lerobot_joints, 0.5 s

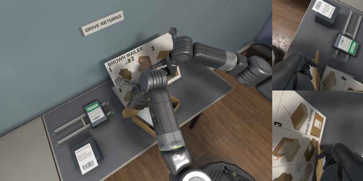R joints 116 7 -77 43 74 -96 165, 724 -89 1066, 68 40 -62, -27 -65 -71, 53, tips 15 -1 126, 15 91 127, 6 43 74, -10 41 65, -21 39 59. L joints 117 7 -81 42 77 -94 165, 725 83 1064, 67 -41 -61, 26 -65 72, 56, tips 16 2 125, 15 -96 126, 6 -43 74, -10 -40 66, -21 -39 59. Torso joints 180. Base. Camera 435 330 1644, 41 -39 -82, -77 -64 -8
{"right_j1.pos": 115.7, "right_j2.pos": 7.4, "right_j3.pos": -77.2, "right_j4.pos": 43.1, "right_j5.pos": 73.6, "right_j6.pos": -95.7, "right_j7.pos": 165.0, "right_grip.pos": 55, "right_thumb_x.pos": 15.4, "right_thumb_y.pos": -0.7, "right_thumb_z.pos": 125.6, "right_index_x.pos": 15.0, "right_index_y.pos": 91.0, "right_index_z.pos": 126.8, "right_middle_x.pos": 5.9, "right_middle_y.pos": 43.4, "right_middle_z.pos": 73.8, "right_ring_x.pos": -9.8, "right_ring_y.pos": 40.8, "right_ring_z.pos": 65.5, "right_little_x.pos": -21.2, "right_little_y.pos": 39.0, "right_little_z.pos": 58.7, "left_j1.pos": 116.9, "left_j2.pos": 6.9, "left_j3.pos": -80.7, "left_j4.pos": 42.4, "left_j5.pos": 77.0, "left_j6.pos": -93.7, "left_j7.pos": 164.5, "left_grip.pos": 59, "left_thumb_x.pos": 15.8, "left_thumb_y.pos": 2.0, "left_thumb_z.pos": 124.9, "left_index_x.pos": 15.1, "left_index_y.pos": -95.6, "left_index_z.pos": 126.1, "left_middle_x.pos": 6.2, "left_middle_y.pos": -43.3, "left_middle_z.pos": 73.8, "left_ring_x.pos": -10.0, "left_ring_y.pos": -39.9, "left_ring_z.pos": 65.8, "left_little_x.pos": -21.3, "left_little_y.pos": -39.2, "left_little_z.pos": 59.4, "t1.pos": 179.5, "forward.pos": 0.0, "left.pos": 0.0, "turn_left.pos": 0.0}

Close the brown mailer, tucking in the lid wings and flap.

{"right_j1.pos": 111.2, "right_j2.pos": 19.3, "right_j3.pos": -73.6, "right_j4.pos": 61.1, "right_j5.pos": 76.3, "right_j6.pos": -87.9, "right_j7.pos": 152.2, "right_grip.pos": 46, "right_thumb_x.pos": 14.7, "right_thumb_y.pos": 5.6, "right_thumb_z.pos": 126.1, "right_index_x.pos": 14.9, "right_index_y.pos": 84.3, "right_index_z.pos": 126.9, "right_middle_x.pos": 5.9, "right_middle_y.pos": 43.7, "right_middle_z.pos": 68.3, "right_ring_x.pos": -9.8, "right_ring_y.pos": 40.7, "right_ring_z.pos": 60.0, "right_little_x.pos": -20.8, "right_little_y.pos": 39.8, "right_little_z.pos": 53.7, "left_j1.pos": 113.3, "left_j2.pos": 19.0, "left_j3.pos": -78.3, "left_j4.pos": 60.2, "left_j5.pos": 80.1, "left_j6.pos": -85.2, "left_j7.pos": 151.3, "left_grip.pos": 62, "left_thumb_x.pos": 15.2, "left_thumb_y.pos": 4.4, "left_thumb_z.pos": 124.1, "left_index_x.pos": 15.0, "left_index_y.pos": -98.3, "left_index_z.pos": 124.5, "left_middle_x.pos": 6.2, "left_middle_y.pos": -43.3, "left_middle_z.pos": 74.3, "left_ring_x.pos": -10.0, "left_ring_y.pos": -40.0, "left_ring_z.pos": 66.3, "left_little_x.pos": -21.1, "left_little_y.pos": -39.3, "left_little_z.pos": 59.8, "t1.pos": 178.3, "forward.pos": 0.2, "left.pos": -0.1, "turn_left.pos": 0.0}
